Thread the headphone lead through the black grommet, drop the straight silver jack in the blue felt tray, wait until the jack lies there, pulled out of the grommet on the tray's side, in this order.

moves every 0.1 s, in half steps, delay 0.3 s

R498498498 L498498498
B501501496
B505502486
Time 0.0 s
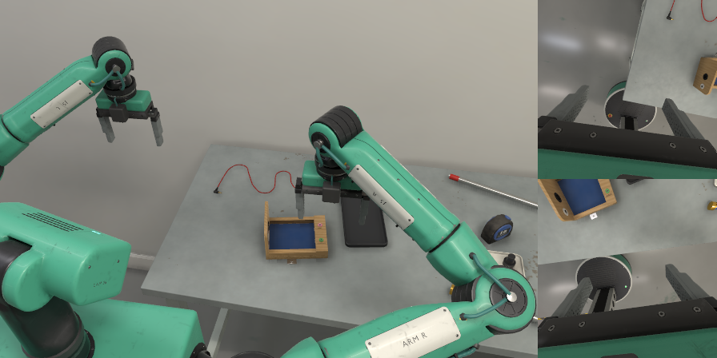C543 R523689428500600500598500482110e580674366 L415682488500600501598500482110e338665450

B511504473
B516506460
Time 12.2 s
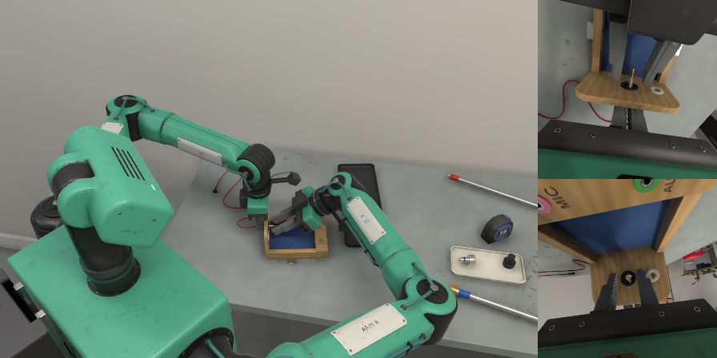C543 R491745475418557502498500400028e561706384 L484746475500600500498500400003e402686518

hold
hold
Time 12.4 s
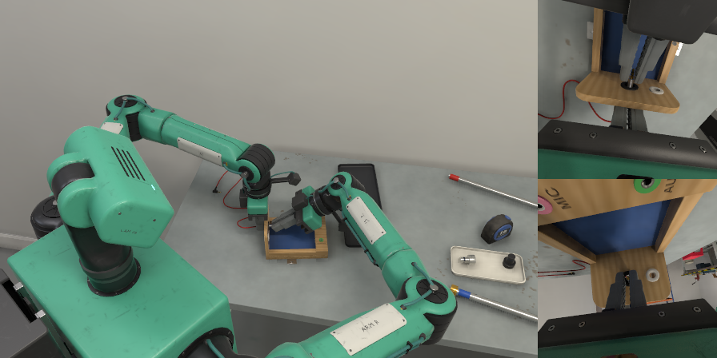C543 R491745475418557502498500400003e561706384 L484746475500600500498500400003e402686518

hold
L498498498498500500527
R502498498502500500500 L498496498
R512498498 L494484499e496486501
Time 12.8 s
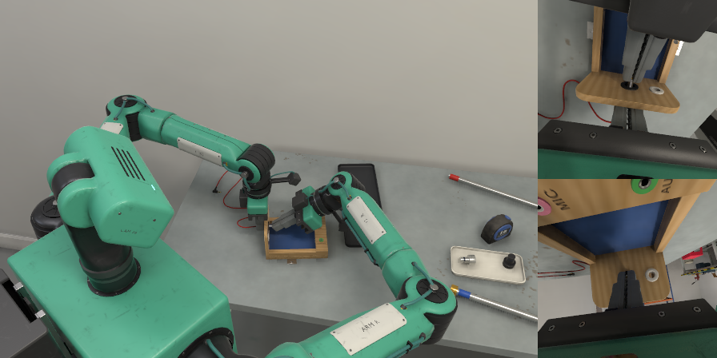C543 R491745474418557501498499400002e561705384 L484746475500600500498500400003e402686518

R527500498 L488470498
R539502495501500496500 L480454497
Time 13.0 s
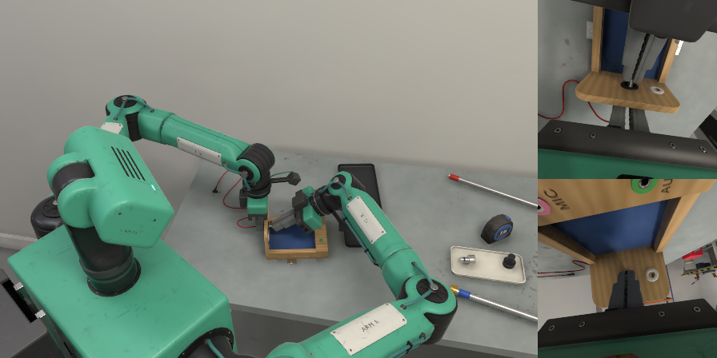C543 R491745474418557501498500400002e561705384 L484746475500600499498499400017e402686518

R545506496499500492500 L472442498
R549512497500500486500 L466438497
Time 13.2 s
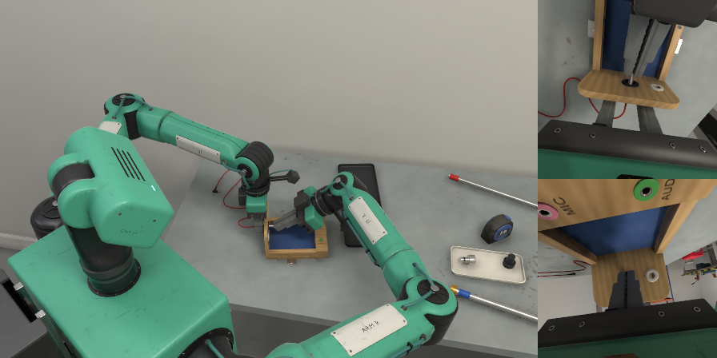C543 R493746475418557502498500400002e562706383 L483744475500600499498499400030e401685518

R549520497501500482500 L464440497
R545524496499500478500 L464444499
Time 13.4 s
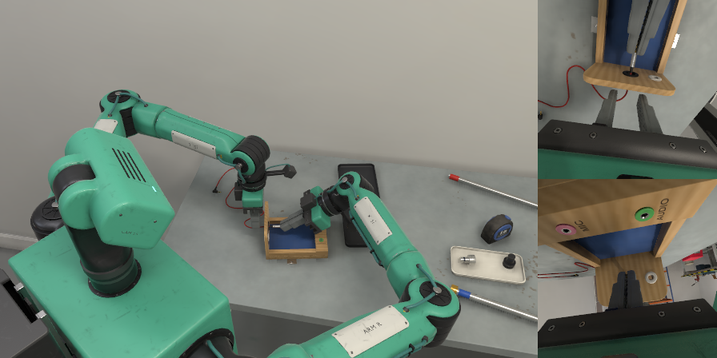C543 R498746474419559502498500400002e562705382 L481738475500600499498499400030e399682518

R539526495499500476500 L464448499
R531522496499500478500 L468456499
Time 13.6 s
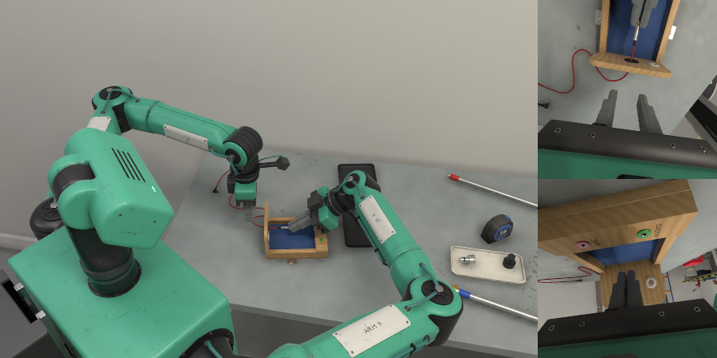C543 R503748475422563502498500400002e563704382 L477732475500600499498499400030e396679518

R521516497501500482500 L476468499
R510508497499500490500 L488484498
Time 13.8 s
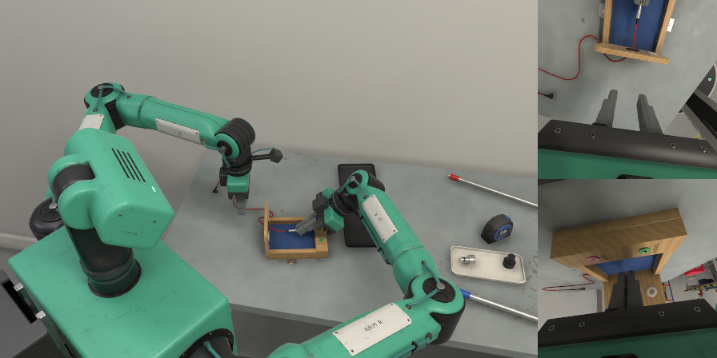C543 R508751474428569501498500400002e564702382 L473726475500600499498499400030e392677518

R504502499
Re497492504
